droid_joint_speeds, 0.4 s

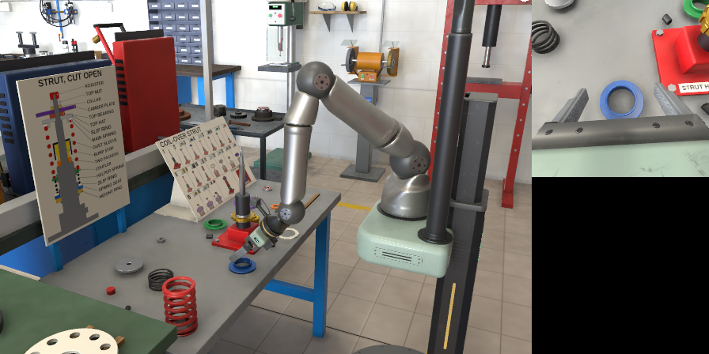R joints -38 45 6 130 47 -44 -9, 465 254 780, 71 1 -71, 2 -100 0, 101. Torso joints 502. Base. Camera -172 1387 1483, 41 -84 -34, -90 -44 -1

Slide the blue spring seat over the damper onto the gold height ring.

[0.01, 0.21, 0.01, -0.08, -0.10, -0.11, 0.12, 0.08, 0.000, 0.000, 0.000, 0.000]
